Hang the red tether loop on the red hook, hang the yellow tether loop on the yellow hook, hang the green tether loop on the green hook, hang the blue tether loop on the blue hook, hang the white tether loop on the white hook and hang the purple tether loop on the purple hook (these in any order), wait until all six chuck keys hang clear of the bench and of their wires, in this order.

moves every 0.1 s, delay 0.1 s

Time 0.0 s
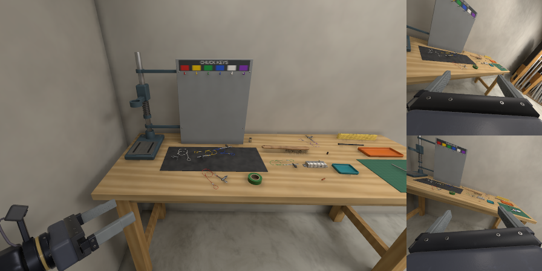C527 R606584260502507600592462501110e533549204 L453584321568507573570464438110e449551216 E512527

hold
R500499500 L500499500
R500496500e500496500 L500496500e500496500
R500491501e500490500 L500491501e500490500
R500486501e501485500 L500486501e499485501
R500483501e501482500 L500483501e500482500
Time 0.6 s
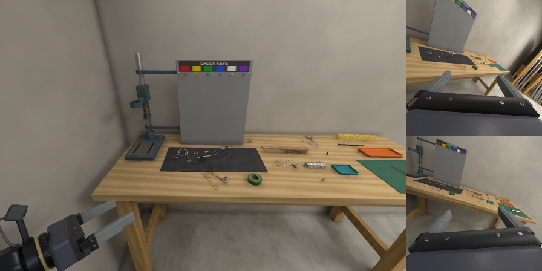C527 R606584260502507600592462501110e533549204 L453584321568507573570464438110e449551215 E512527

R500479500e500480500 L500478500e501480499
R500475500e498479500 L500475500e501479498
R500472500e498478500 L500473500e502479498
R500475501e499478500 L500475501e501478499
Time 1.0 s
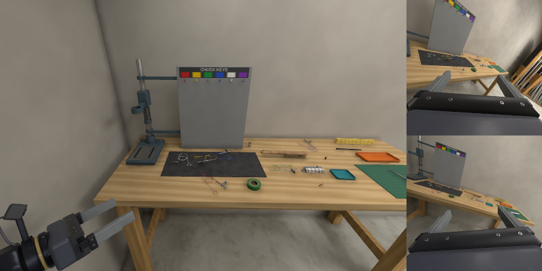C527 R605583260502507600593462501110e532549204 L453583321568507573570464438110e450551215 E512527

R500477501e500478500 L500477501e500478500
R500477501e500478500 L501477501e500478500
R500479500e501478500 L501480500e500478500
R501478500e501477500 L500478500e500477500
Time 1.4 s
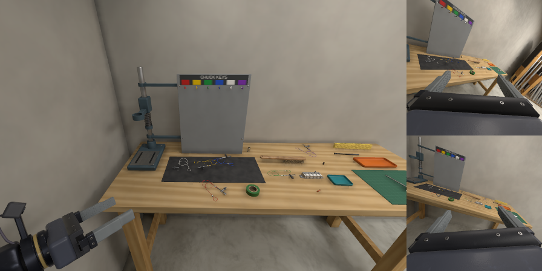C527 R605582260502507600593462501110e532549204 L453582321568507573570464438110e450551215 E512527

R500478501e501478500 L500478501e499477500
R500476501e500478500 L500476501e500478500
R500478501e500478500 L500478501e500478500
R500479500e501478500 L500479500e500478500
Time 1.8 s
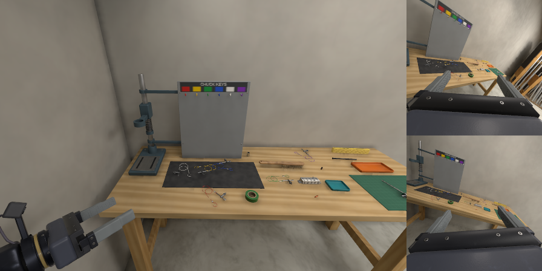C527 R605582260502507600593462501110e532549204 L453582321568507573570464438110e450551215 E512527

R500478500e500478500 L500478500e500478500
R500478501e500478500 L500478501e500478500
R500479501e500478500 L500479501e500478501
R500478501e500478500 L500479501e500478500
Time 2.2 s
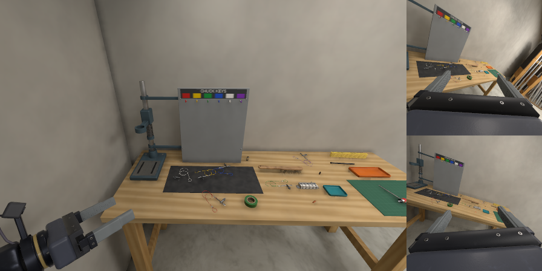C527 R605582260502507600592462501110e532549204 L453582321568507573570464438110e450551215 E512527

R500479500e501478500 L500479500e500478500
R500478500e501478499 L500478500e500478500
R500479501e501478499 L500478501e500478500
R501477501e500478500 L500477501e500478500
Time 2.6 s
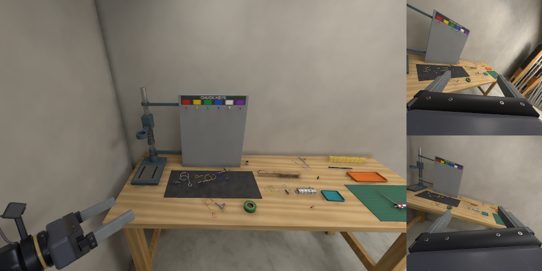C527 R605582260502507600593462501110e532549204 L453582321568507573570464438110e450551215 E512527

R500477501e500478500 L500478501e500478500
R500477500e500478500 L501478500e500478500
R500479500e500478500 L501478500e500478500
R501479500e501478500 L500478501e500478500
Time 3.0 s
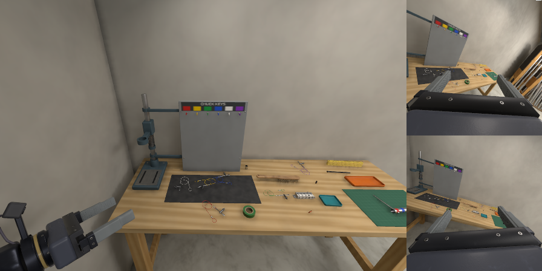C527 R605582260502507600593462501110e532549204 L453582321568507573570464438110e450551215 E512527

R500479501e501479500 L500479501e499478500
R500479501e500478500 L500480501e499478500
R500481501e501477500 L500481500e499477501
R500485501e503478499 L500485500e499478502
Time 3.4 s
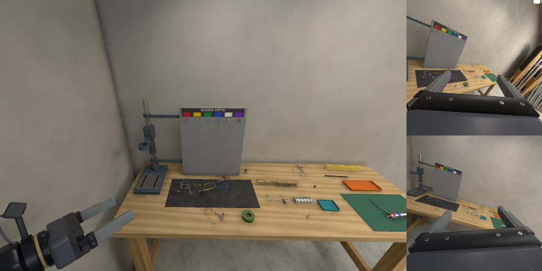C527 R606582260502507600592462501110e532549204 L453582321568507573570464438110e450551215 E512527

R500489501e502485499 L500489501e499484502
R500493500e501492500 L500493501e500492501
hold
hold
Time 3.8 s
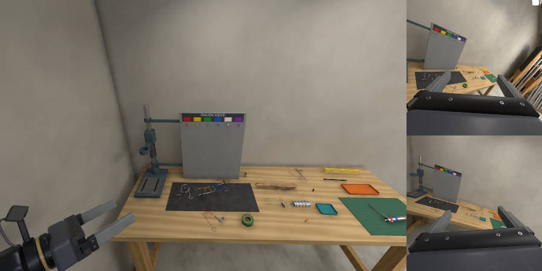C527 R605584260502507600593462501110e533549204 L453584321568507573570464438110e449551216 E512527

hold
hold
B502501501
B510504505
R500500502 B521509510
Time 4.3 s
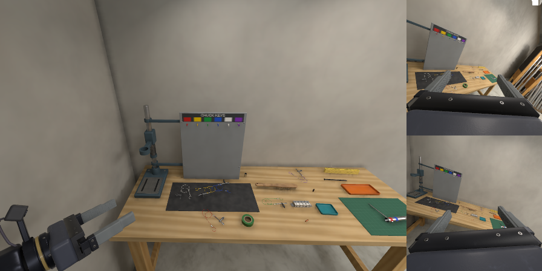C527 R605584260502507600593462501110e533549204 L453584321568507573570464438110e449551216 E512527

L500501504 B533515516
B543519521
B551523524
B556525527
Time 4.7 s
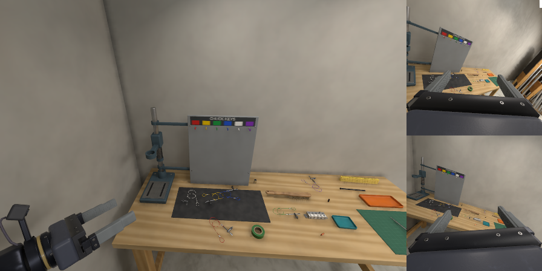C527 R606584261502507600593462501110e533549202 L453584322568507573570464439110e449550214 E512527

B561528530
B560528530
B560527529
B556525527
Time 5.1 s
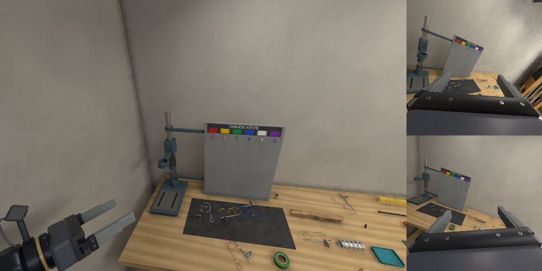C527 R605584260502507600593462501110e533549200 L453584321568507573570464438110e450551213 E512527

B550522524
B540518519
B529513514
B517507509
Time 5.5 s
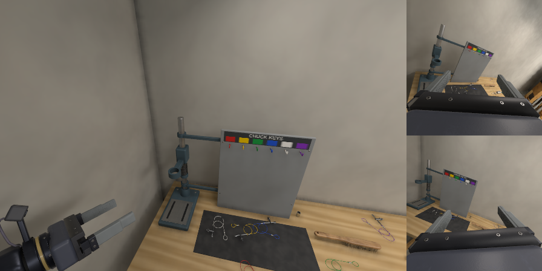C527 R606584260502507600592462501110e533549201 L453584321568507573570464439110e450551213 E512527

hold
hold
hold
hold
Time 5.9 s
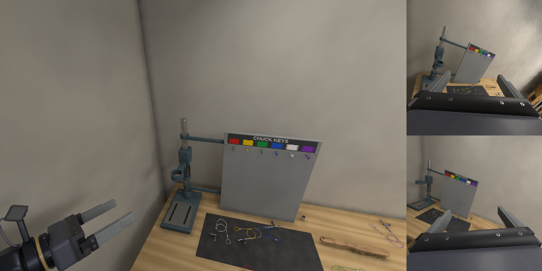C527 R605584260502507600592462501110e533549204 L453584321568507573570464438110e449551216 E512527

hold
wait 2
E499501
E490514
E473538
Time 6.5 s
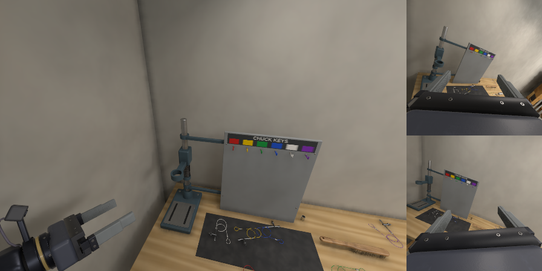C527 R605584260502507600592462501110e533549204 L453584321568507573570464438110e449551216 E512527

E456561
E451567
E463551
hold
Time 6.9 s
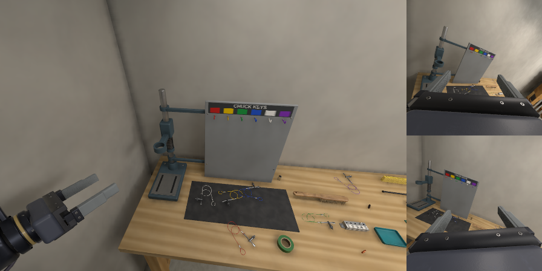C538 R600580276488507599591462514110e536545210 L440579315557507582578464449110e451546210 E504538

hold
hold
hold
hold
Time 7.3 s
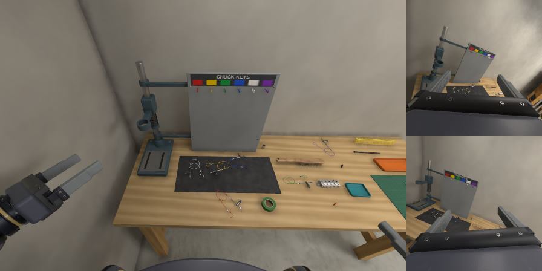C543 R596578284481507598590462520110e537542214 L434577312551507586581464454110e453544208 E500544

hold
L506505502499503502460
L512511503498507504460
L519517504497512507460
L523521505497515509500
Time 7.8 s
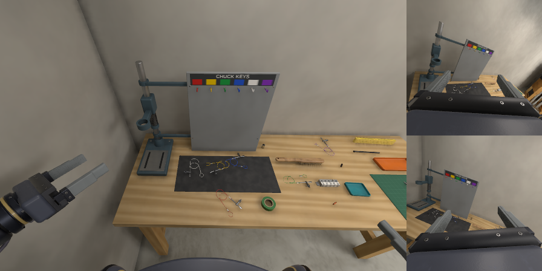C543 R596578284481507598590462520110e537542214 L438580312556510582580466450110e451544209 E500544

L527524505497516510460
L528526505497516510460
L528526504498516511460
L527526505498517511460
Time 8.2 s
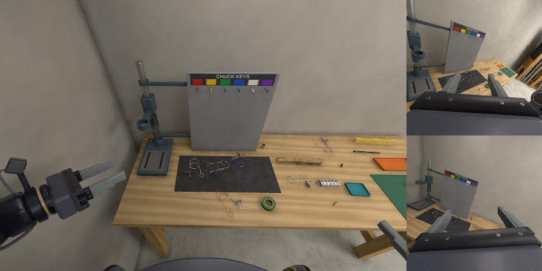C543 R596578284481507598590462520110e537542214 L449590314571522567571474434057e443541214 E500544

L527526504498517511470
L527526505499516511500
L529527505500517511500
L528527505500517510500
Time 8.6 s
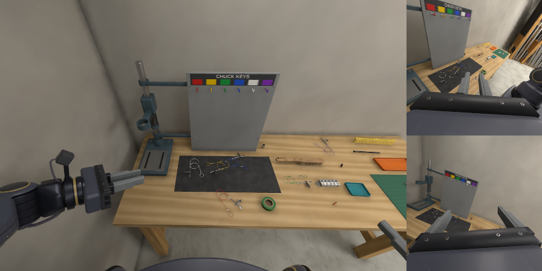C543 R596578284481507598590462520110e537542214 L460601316580536548556483419020e434538224 E500544

L529528505500517510500
L529529505501517510500
L530529505501517510500
L529529505501517510500
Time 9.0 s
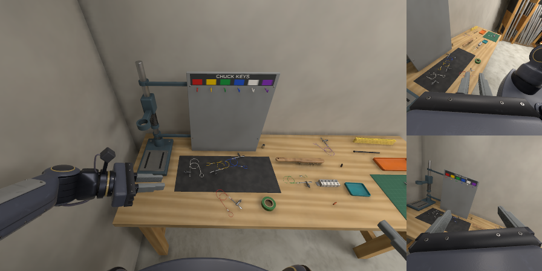C543 R596578284481507598590462520110e537542214 L472613318584547528536491407020e425536239 E500544

L530529505502517509500
L530530505502517509500
L530530506503517508500
L531530506503518508500
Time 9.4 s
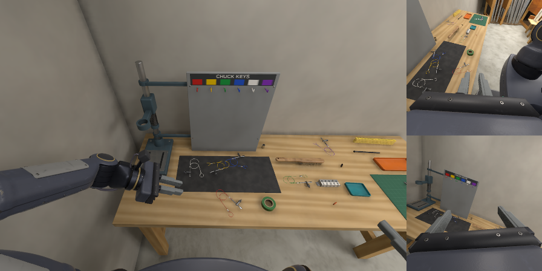C543 R596578284481507598590462520110e537542214 L484625320581558509513496401020e420537258 E500544

L532531506503518507500
L531532507502518507500
L531531507503518506500
L531531506503518506500
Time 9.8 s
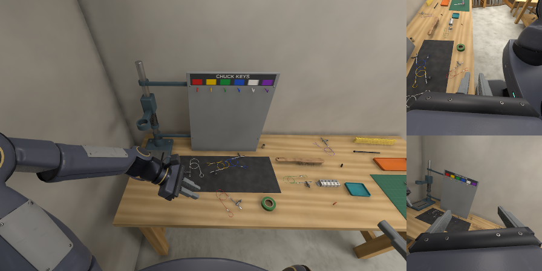C543 R596578284481507598590462520110e537542213 L497639323575566490487500401020e422542282 E500544

L532532506503518506500
L531532507503518506500
L531531507503519505500
L531532507503519505500
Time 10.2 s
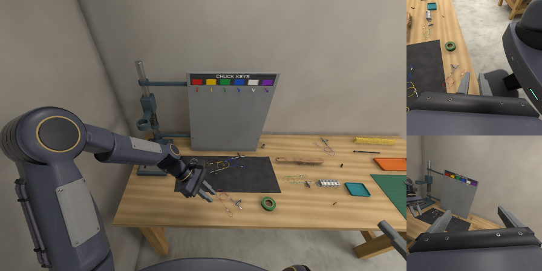C543 R596578284481507598590462520110e537542213 L511652326564572474461501408020e433551302 E500544

L531532507502518504500
L531532507502518504500
L529536507502518504500
L527542506503517504500
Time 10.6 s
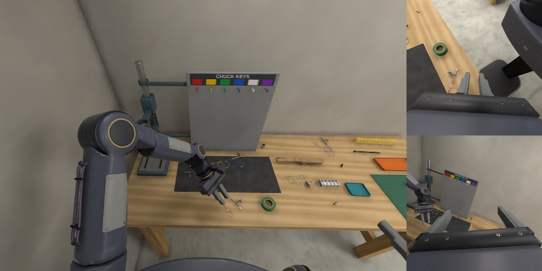C543 R596578284481507598590462520110e537542213 L523666329551576460437500422020e450562317 E500544

L519547504502512502500
L511547502501506501500
L503540501501502500500
L500529500
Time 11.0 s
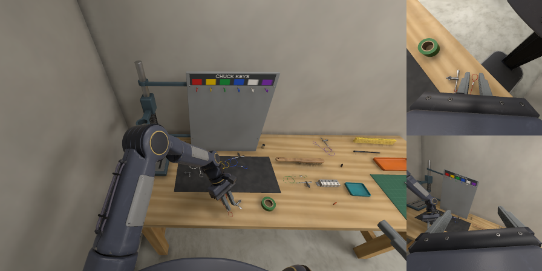C543 R596578284481507598590462520110e536542213 L531685331541579454426499432020e464578326 E500544

L499514500
hold
hold
hold
hold
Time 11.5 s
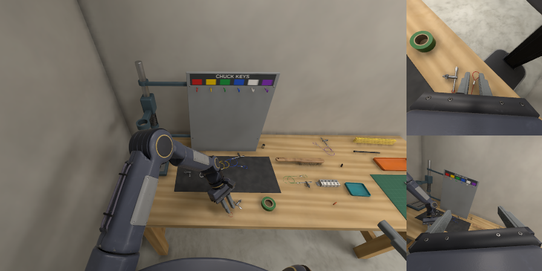C543 R596578284481507598590462520110e537542213 L531690331542579455426500432020e465584328 E500544

hold
L499499499
hold
L499499499
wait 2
L499500500
L498502500
L497504500
L497505500
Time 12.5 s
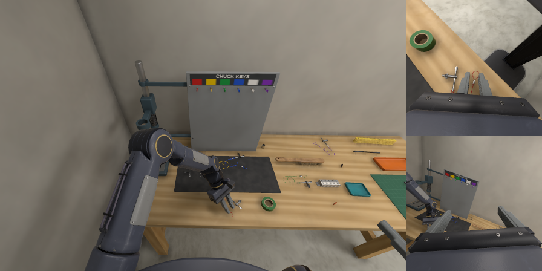C543 R596578284481507598590462520110e537542213 L530691331542579455426500432020e465584328 E500544

L497505501
L498505501
L499505500
L500505499
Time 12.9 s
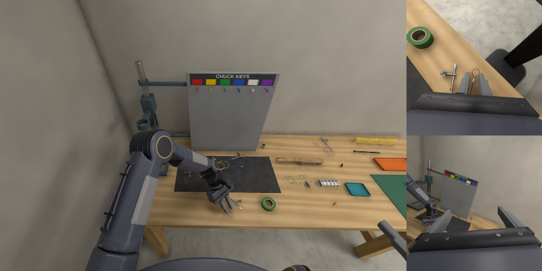C543 R596578284481507598590462520110e537542213 L529693332542579455426500432020e465586329 E500544

L499505499
L499506499
L499506499
L500505499
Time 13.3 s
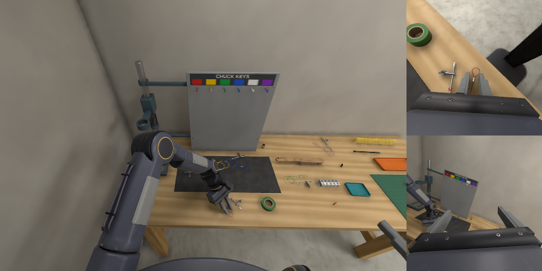C543 R596578284481507598590462520110e537542213 L529696332542579455426500432020e465588329 E500544

L500499499
hold
hold
hold
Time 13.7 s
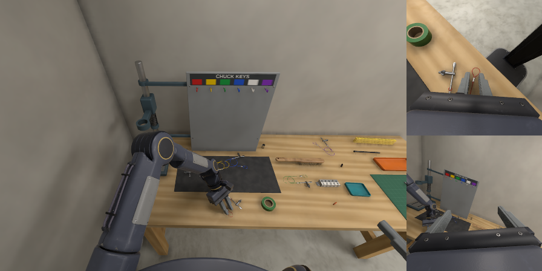C543 R596578284481507598590462520110e537542213 L529696332542579455426500432020e465588329 E500544

hold
hold
L499499500500500500480
hold
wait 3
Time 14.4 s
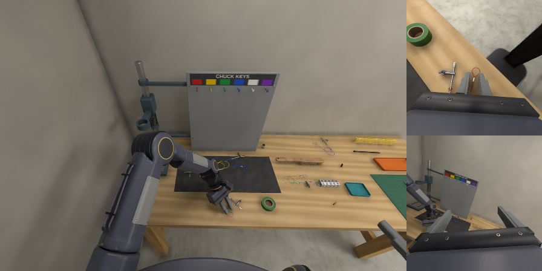C543 R596578284481507598590462520110e537542213 L529696332542579455426500432020e465588329 E500544

hold
hold
hold
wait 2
L500493499
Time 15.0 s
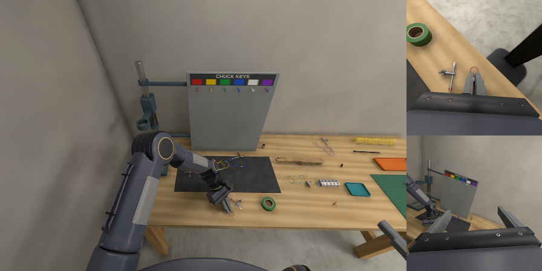C543 R596578284481507598590462520110e537542213 L529695332542579455426500432005e465588329 E500544

L501485499
L504472500500498500500
L509462501500495500500
L515453503500491500500
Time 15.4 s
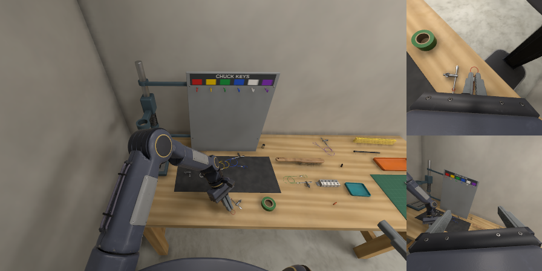C543 R596578284481507598590462520110e537542213 L531688332543579456428500431005e465584328 E500544

L519450504500489500500
L522445505500485500500
L523444505500483500500
L523444506500482500500
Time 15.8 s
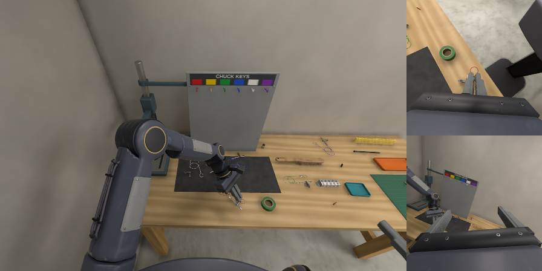C543 R596578284481507598590462520110e537542213 L539667334550579464441500419005e465569320 E500544

L521443506500482499500
L516443506500482499500
L511441506500481499500
L506442505500481500500
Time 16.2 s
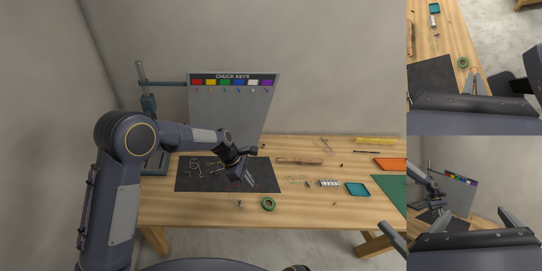C543 R596578284481507598590462520110e537542213 L547643337558579478465500406005e464555308 E500544

L502444505500481500500
L499445507500482500500
L496447510500482500500
L493450513500482500500
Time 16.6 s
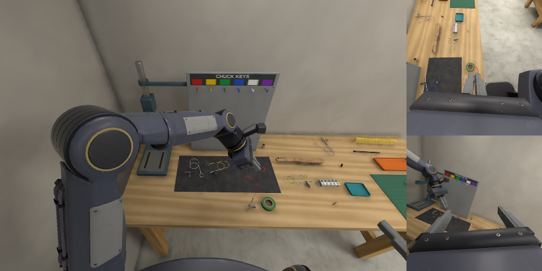C543 R596578284481507598590462520110e537542213 L548621340561579494490500400005e461544294 E500544

L491452515500481500500
L487456518500481500500
L485461520500481500500
L481466524500481500500
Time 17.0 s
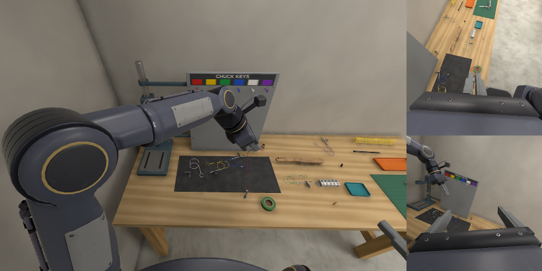C543 R596578284481507598590462520110e537542214 L543602347561579510517499402005e459538284 E500544

L479470527500482500500
L476476530501482500500
L473482532501481500500
L470488534500481500500
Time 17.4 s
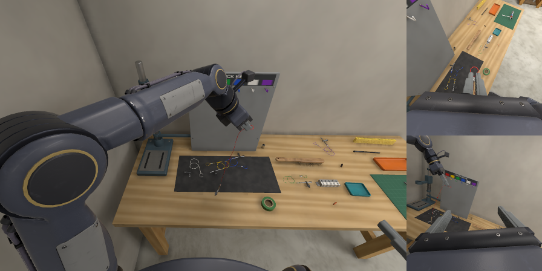C543 R596578284481507598590462520110e537542213 L535591358556579526542500409005e458537279 E500544

L467492538500481500500
L464497540501482500500
L462499542502482499500
L463499540503481498500
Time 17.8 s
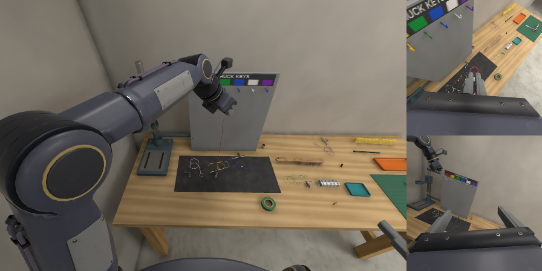C543 R596578284481507598590462520110e537542213 L521588374547578540565500424005e458537280 E500544

L464499537503481497500
L466499533505481496500
L468499530506482496500
L472499525509484495500
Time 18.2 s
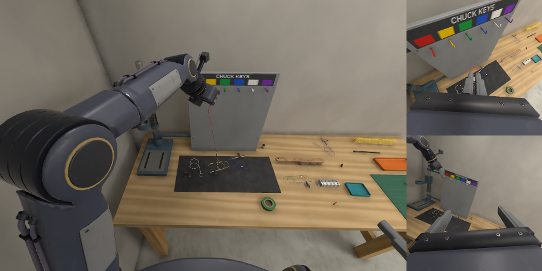C543 R596578284481507598590462520110e537542213 L506588389538574555583499444005e459538283 E500544

L475499522510487495500
L478498518511490494500e500498494
L480498515512492495500e501498495
L485499510512496495500e494498496
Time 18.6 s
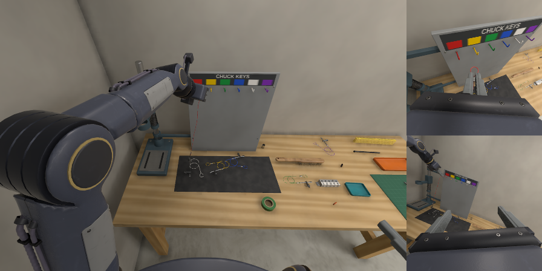C543 R596578284481507598590462520110e537542213 L497588398533562571591499459005e459538282 E500544

L488499508511499495500
L491499506510500495500
L493499503508500496500
L496498500505500498500
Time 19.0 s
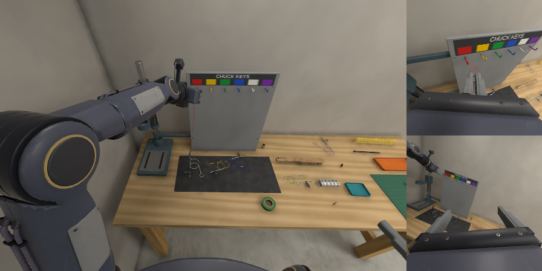C543 R596578284481507598590462520110e537542213 L492587402534548580592500461005e454537282 E500544

hold
L501499499
hold
hold
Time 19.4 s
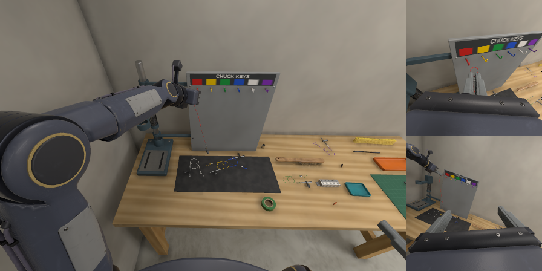C543 R596578284481507598590462520110e537542213 L492587402535546582592500461005e450537282 E500544

hold
hold
hold
hold
